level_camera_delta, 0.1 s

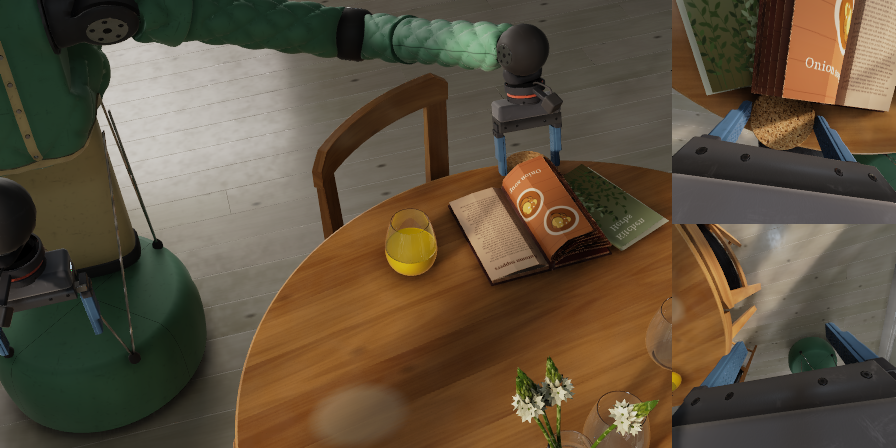R -445 883 761, 0 100 0, -97 0 -23, 110. L 256 1086 1274, 6 94 -33, -98 0 -18, 87. Camera 1866, -6 69 72, 100 9 0

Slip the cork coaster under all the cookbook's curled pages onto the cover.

R500500500500500500500 L516491500500500500490
